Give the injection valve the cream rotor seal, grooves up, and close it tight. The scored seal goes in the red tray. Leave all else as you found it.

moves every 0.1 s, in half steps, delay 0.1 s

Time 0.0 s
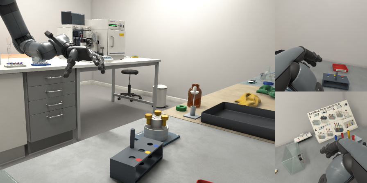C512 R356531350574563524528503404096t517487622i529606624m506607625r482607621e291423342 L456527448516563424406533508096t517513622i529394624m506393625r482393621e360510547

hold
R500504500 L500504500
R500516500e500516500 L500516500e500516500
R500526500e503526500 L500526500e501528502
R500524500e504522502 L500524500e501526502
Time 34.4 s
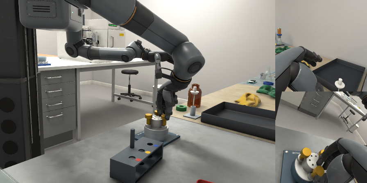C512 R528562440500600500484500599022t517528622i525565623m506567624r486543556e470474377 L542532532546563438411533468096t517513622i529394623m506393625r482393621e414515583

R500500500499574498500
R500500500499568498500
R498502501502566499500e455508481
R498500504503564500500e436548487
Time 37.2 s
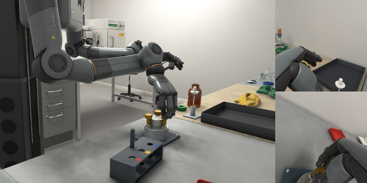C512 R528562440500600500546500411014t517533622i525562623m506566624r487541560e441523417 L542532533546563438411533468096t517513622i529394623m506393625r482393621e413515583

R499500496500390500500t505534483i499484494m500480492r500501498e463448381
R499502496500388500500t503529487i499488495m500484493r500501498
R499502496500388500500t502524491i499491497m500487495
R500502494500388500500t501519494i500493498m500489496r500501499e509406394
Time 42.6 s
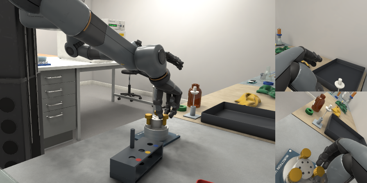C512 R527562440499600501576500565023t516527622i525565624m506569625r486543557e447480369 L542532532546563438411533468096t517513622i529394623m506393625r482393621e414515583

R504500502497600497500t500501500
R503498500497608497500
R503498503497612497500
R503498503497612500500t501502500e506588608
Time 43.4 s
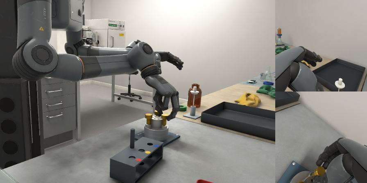C512 R528562440500600501571501429022t517528622i525565624m506569625r486543557e436519404 L542532533546563438411533468096t517513622i529394623m506393625r482393621e413515583

hold
hold
hold
R501500502498498501500t500497501i500499501m500496500r500497510
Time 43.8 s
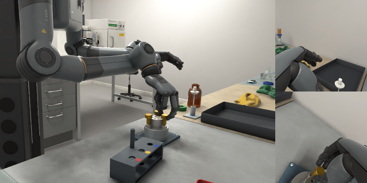C512 R528562440501600501568500427022t517528622i525565624m506569625r486543557e437519405 L542532532546563438411533468096t517513622i529394623m506393625r482393621e413515583

R500500500498492501500t501507499i500497499m500494498
R499500498500466500500t503529489i499486495m500484493r500498506
R499500498500436500500t507547475i498476490m500476488r500501498e483464428
R499498498500412500500t505541478i498479492m500479490r500500497
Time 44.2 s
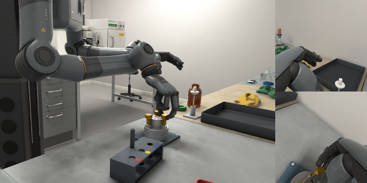C512 R528562440500600500576500435016t517531622i525563623m506565624r487540565e436518402 L542532533546563438411533468096t517513622i529394623m506393625r482393621e413515583

R500498497502398499500t506543476i498479491m500478489r500500497e491422397
R500498497502390499500t505538480i499482493m500480491r500500497
R500498497501388502500t504533485i499486495m500484493
R502500499501392502500t503526489i499489496m500488495r500500497
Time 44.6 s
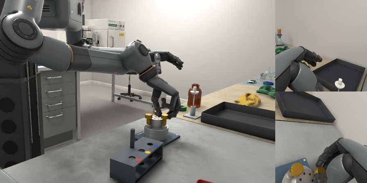C512 R527562440500600500600500503014t517532622i525561623m506564624r487541561e435502381 L542532532546563438411533468096t517513622i529394623m506393625r482393621e413515583

R502500499503398500500t501519493i499492497m500491496r500501497
R503500497502412499500t500512497i500496499m500495498
R505500496502426499500t500504499i500499500m500498499r500501497
R505500496500434500500t500503499i500501500m500499500r500501498
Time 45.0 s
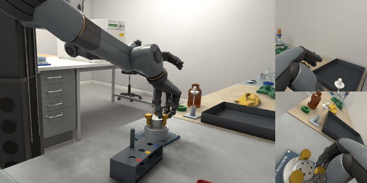C512 R527562440501600500571500570015t517531623i525562624m506565624r487542558e448479369 L542532532546563438411533468096t517513622i529394623m506393625r482393621e413515583

R505500496498436501500r500501499
R505500496500432500500t499509498i500497499m500496499r500501501
R504498499501430502500t500517495i499492498m500492497r500500502
R504498499501424502500t501528489i499485495m500486494
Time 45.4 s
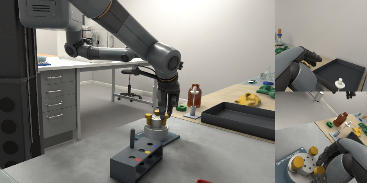C512 R527562440501600499529500596018t518530623i525564624m506565624r486543556e461468371 L542532533546563438411533468096t517513622i529394623m506393625r482393621e413515583

R504498502501410502500t502530486i499484494m500485493
R504498502500396500500t502529488r500500499
R504498502500388500500t502526489i499485495m500486494e572522562
R505498503500388500500t502524491i499487496m500487495
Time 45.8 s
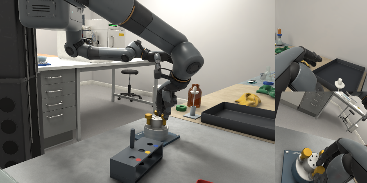C512 R527562439501600500464500593015t517532622i525563624m506565624r487542558e471474378 L542532532546563438411533468096t517513622i529394623m506393625r482393621e413515583

R504498505498388501500t501520493i499490497m500489496
R503498503498388501500t501515495i499492498m500492498
R503498503498388501500t500511496i500494498m500493498e548500562
R501498504500388500500t500508498i500495499m500495499
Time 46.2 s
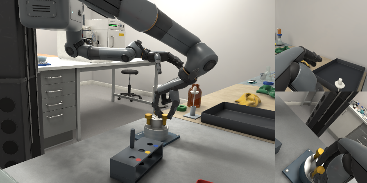C512 R528562439501600501407500536016t517532623i525563624m506565624r486542557e484477392 L542532532546563438411533468096t517513622i529394623m506393625r482393621e413515583

R501498504500388500500t500506499i500496500m500496499
R501498504499388498500t500509498i500495499m500495498
R501498504499388498500t500510497m500494498e517484517
R501498504497402500500t500508498i500496499m500496499
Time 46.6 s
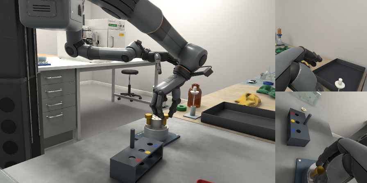C512 R528562440501600502411501455017t517530623i525563625m506565625r486542557e490476400 L542532532546563438411533468096t517513622i529394623m506393625r482393621e413515583

R500494503497444500500t500505499i500498499m500497499e510480502
R498488501t501504499i500499499m500498499
R502480499t501502499m500498499r500500501e507474496
R502474499t501503499i500499500r500499502e507470496
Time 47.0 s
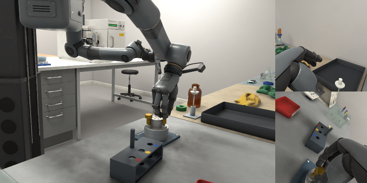C512 R528561440500600501440501420018t516530623i525563624m506565625r486542557e493472401 L542532532546563438411533468096t517513622i529394623m506393625r482393621e413515583

R500470500t501507498i500497499m500496498
R498470501t501514496i500494498m500493497
R500478500t502522493i499489497m500489496r500501500
R500486500t503524492i499489497m500488496r500501499
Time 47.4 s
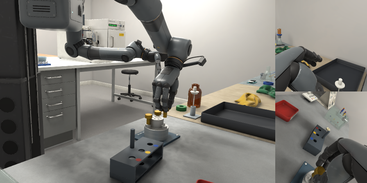C512 R528555440501600501440501420017t516530623i525563624m506565624r487541558e493467400 L542532532546563438411533468096t517513622i529394623m506393625r482393621e414515583

R500492500
Rt503520493i499490497m500489496r500500499
Rt502515495i499492498m500492497
Rt502510497i500495498m500494498r500501499
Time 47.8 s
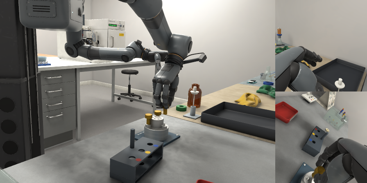C512 R528553440500600501440501420015t516532623i525563624m506565625r487542557e493466399 L542532532546563438411533468096t517513622i529394623m506393625r482393621e413515583

Rt502506498i500497499m500496498
Rt501504499i500498499m500497499
R497500500t501504499
Rt501507498i500496499m500496499r500499501
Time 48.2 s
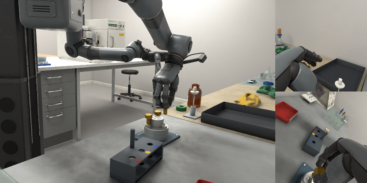C512 R528553440500600501440501420017t517530623i525563624m506565625r486543557e493467399 L542532532546563438411533468096t517513622i529394623m506393625r482393621e413515583

Rt501513496i500494498m500493497
R500500500t501515496i499493498m500492497r500499500
hold
Rt502516495i499492498m500492497r500500499
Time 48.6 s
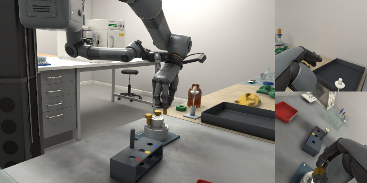C512 R528553440500600501440501420016t517531623i525563624m506565624r486542557e493467399 L542532532546563438411533468096t517513622i529394623m506393625r482393621e413515583

R507500499500520500500t502515495i499493498
R517500501500550500500t502513496m500493497
R527502501500576500500t502511497i500495498m500494498
R533502501501594502500t501510497
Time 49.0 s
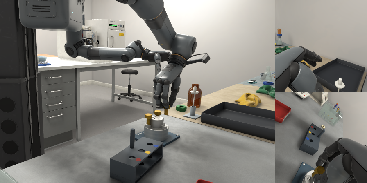C512 R530553440501600500427501432016t517531623i525563624m506565624r486542556e494468400 L542532532546563438411533468096t517513622i529394623m506393625r482393621e413515583

R535500501503602500500t501509497m500495498e502510509
R535500501502604499500t501511497m500494498e497508500
R534500502500604500500t501514496i500493498m500493497e493508492
R531502502500602500500t502518495i499492498m500491497e486508481
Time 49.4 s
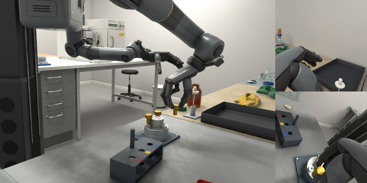C512 R537553441500600501400500501017t517531623i525563624m506565624r486542556e494471402 L542532532546563438411533468096t517513622i529394623m506393625r482393621e413515583

R534502502500602500500t502518494i499491498e480504470
R535502501500604500500e473500460
R534500502500604497500t502514495i499493498m500492497e470496450
R534500502500604497500t501510497i500495498m500494498e463492445
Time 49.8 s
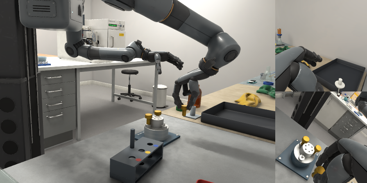C512 R545554441500600500430499572016t517532623i525563624m506565625r486542556e490472397 L542532532546563438411533468096t517513622i529394623m506393625r482393621e413515583

R534508502502604499500t501506498i500496499m500496498r500501500e461492449
R534522505502602499500t501505499i500497499e466494458
R525546505500576497500t501507498i500496499m500495498
R511572504500540497500t501511497i500494498m500494498
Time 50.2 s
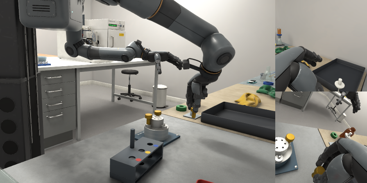C512 R553556442499600500502500600017t517531623i525563624m506565624r486543556e483470387 L542532532546563438411533468096t517513622i529394623m506393625r482393621e413515583

R503578503500516497500t502515496i499493498m500493498
R500570503t502516495m500492497
R498554501i499492498
R498538501t501514496i499493498m500492497
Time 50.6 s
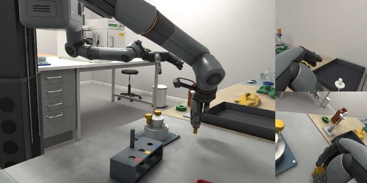C512 R555571442500600501522499598016t517531623i525563624m506565625r486543556e482478390 L542532532546563438411533468096t517513622i529394623m506393625r482393621e413515583

R498522501t501513496
Rt501511497i500494498m500493498
Rt501510497m500494498
Rt501509498i500495499
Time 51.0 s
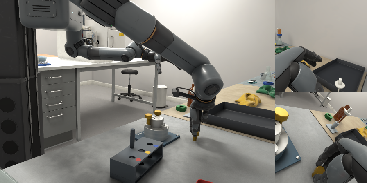C512 R555577442501600501521499598016t517531623i525563624m506565625r486543556e482482393 L542532532546563438411533468096t517513622i529394623m506393625r482393621e413515583

Rt501508498i500496499m500495498
Rt501504499i500498499m500498499
Rt500501500i500501500m500501500
Rt500499500
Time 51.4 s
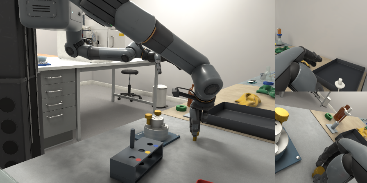C512 R555577442501600501521499598017t517530623i525563624m506565624r486543556e482482392 L542532532546563438411533468096t517513622i529394623m506393625r482393621e413515583

Rt500499500i500502500m500502500
Rt500498500i500502500m500502500
Rt500496500i500504500m500504500
Rt500494500i501506500m500505500r500498504
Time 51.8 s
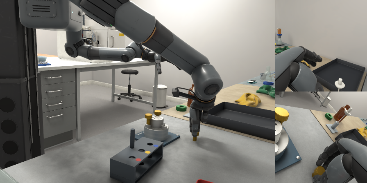C512 R555577442501600501521499598021t517528623i525565624m506567625r486543556e482482392 L542532532546563438411533468096t517513622i529394623m506393625r482393621e413515583

Rm500503500r500497506
Rr500497506
Rr500499506
R500484500
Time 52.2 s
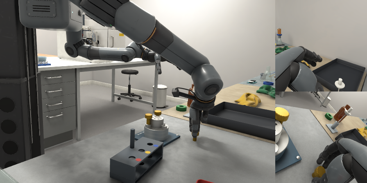C512 R555577442501600501521499598031t517523623i526571624m506571625r487540562e482482392 L542532532546563438411533468096t517513622i529394623m506393625r482393621e413515583

R500462500500502500500r500500503e499470480
R502434499498522501500r500500502
R502414499498548501500e484416445
R494426500500556500500e485412452
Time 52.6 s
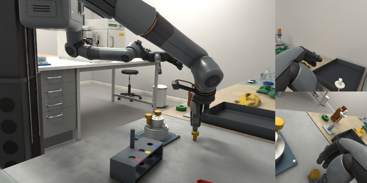C512 R555569442500600500528500596032t517523623i526571624m506571625r487540566e481475388 L542532532546563438411533468096t517513622i529394623m506393625r482393621e413515583

R487456503502550499500e485436468
R482480507501544502500e475478474
R481486511501544502500e461520473
R482486510503544500500e451544474
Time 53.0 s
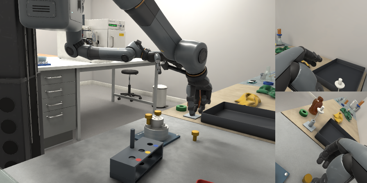C512 R553558443500600500561500579032t517523623i526571624m506571625r487540567e477462379 L542532532546563438411533468096t517513622i529394623m506393625r482393621e413515583

R477488510502550499500e445562479
R468494509499564498500
R464498513499574498500
R458500515500584500500
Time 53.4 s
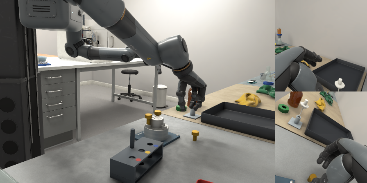C512 R547555445500600500587500550032t517523623i526571624m506571625r487540567e466474375 L542532532546563438411533468096t517513622i529394623m506393625r482393621e414515583

R450502519500598500500
R445500519499606498500e484590548
R443500520499608498500e497588566
R443502520498606501500e504586581
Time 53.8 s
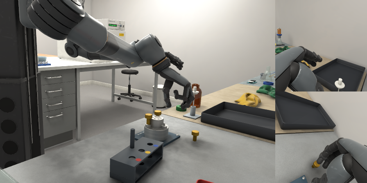C512 R536555448500600501598500481032t517523623i526571624m506571625r487540567e459492380 L542532532546563438411533468096t517513622i529394623m506393625r482393621e414515583

R445504519498604501500e503584592
R453510516497594503500e500572592
R466520513497580503500e513540573
R480532507497558503500e525512544
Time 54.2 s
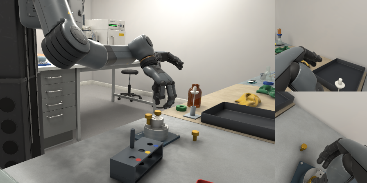C512 R525556452501600502558500419032t517523623i526571624m506571625r487540567e458509398 L542532532546563438411533468096t517513622i529394623m506393625r482393621e413515583

R493540501497536503500e518506527
R499530498500520503500
R500512500
hold
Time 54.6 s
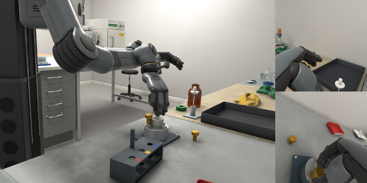C512 R523563453500600500529500404032t517523623i526571624m506571625r487540567e461511405 L542532532546563438411533468096t517513622i529394623m506393625r482393621e413515583

hold
R500500500500472500500
R500500500500444500500
R497500500500426500500e498456430
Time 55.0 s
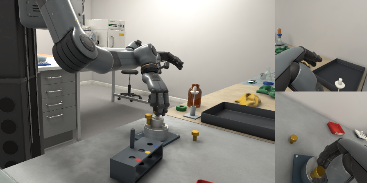C512 R523563453500600500537500407032t517523623i526571624m506571625r487540567e461511403 L542532533546563438411533468096t517513622i529394623m506393625r482393621e413515583

R497500500500418500500
R497498500500424500500
R497500500501434502500e493448443
R498500501501446502500
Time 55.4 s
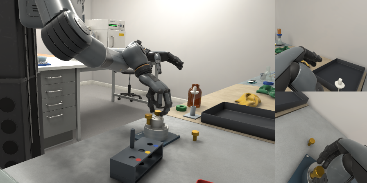C512 R523563453500600500581499442032t517523623i526571624m506571625r487540567e460501389 L542532532546563438411533468096t517513622i529394623m506393625r482393621e413515583

R500500500502460499500
R500500500502478499500
hold
hold
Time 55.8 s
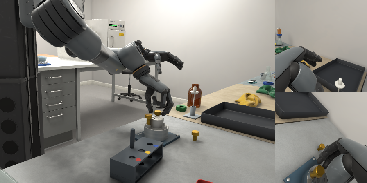C512 R522563453500600500595500469032t517523623i526571624m506571625r487540567e459493382 L542532532546563438411533468096t517513622i529394623m506393625r482393621e413515583

hold
Re478522506
R501500502e454546514
R498500501500500500500e442556521
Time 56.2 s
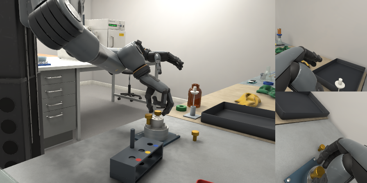C512 R523563453500600500595500469032t517523623i526571624m506571625r487540567e457495382 L542532532546563438411533468096t517513622i529394623m506393625r482393621e413515583

Re440556528
Re439554534
R501500502e439552542
Re438550548
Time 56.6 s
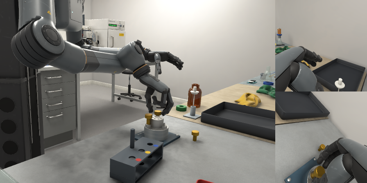C512 R522563453500600500595500469032t517523623i526571624m506571625r487540567e445507388 L542532532546563438411533468096t517513622i529394623m506393625r482393621e413515583

Re450538543
hold
hold
hold
